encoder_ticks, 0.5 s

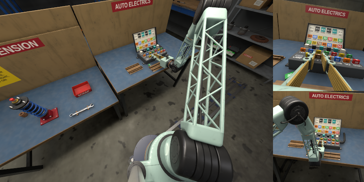R joints 21 64 106 130 73 8, 1006 -101 926, 87 46 -18, 47 -88 0, 28. Torso joints 166. Base. Camera 52 203 1584, 57 -5 -82, -9 -100 0
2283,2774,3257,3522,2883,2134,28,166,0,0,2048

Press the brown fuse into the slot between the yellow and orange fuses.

2283,2774,3256,3522,2883,2135,43,166,0,0,2048
